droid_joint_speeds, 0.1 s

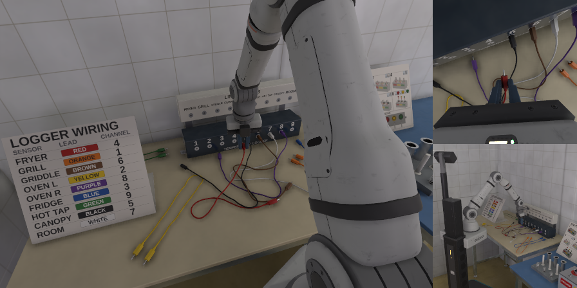R joints 29 36 108 -6 30 14, 530 -268 89, 8 -10 -99, -61 -79 3, 13. Torso joints 561. Base. Camera 70 199 568, 65 -49 -58, -63 -78 -5

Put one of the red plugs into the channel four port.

[0.03, 0.37, -0.41, 0.36, 0.06, -0.88, 1.00, 0.000, 0.000, 0.000, 0.00]
